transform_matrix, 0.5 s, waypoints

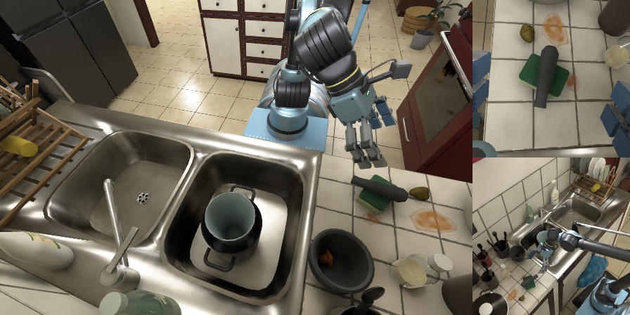R 673 237 1013, 14 66 -74, 98 -20 0, 120. Camera 1053 63 1385, -56 -25 -79, -32 94 -7
matrix: 0.148 0.979 0.141 0.673 0.722 -0.204 0.661 0.237 0.676 0.004 -0.737 1.013; gripper: 0.120

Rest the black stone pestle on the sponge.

matrix: 0.147 0.979 0.141 0.672 0.721 -0.204 0.662 0.233 0.677 0.004 -0.736 1.019
